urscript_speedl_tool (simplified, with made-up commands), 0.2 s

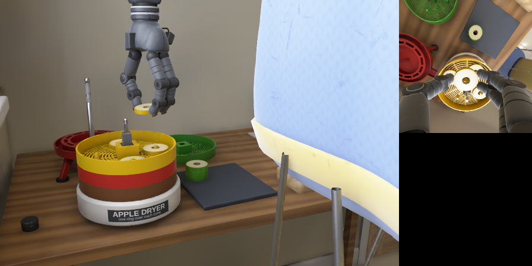R -117 180 840, -1 100 -3, 75 -1 -66, 48, tips 0 -36 176, 15 34 178, -15 36 178. Base. Camera 400, 0 28 96, 100 0 0

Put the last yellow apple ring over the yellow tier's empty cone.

speedl(in_tool([-0.232, -0.041, -0.060, 0.03, 0.07, 0.42]), a=5)
rq_move(199)
set_thumb([0.000, 0.000, 0.000])
set_index([0.000, 0.000, 0.000])
set_middle([0.000, 0.000, 0.000])
set_base([0.000, 0.000, 0.00])
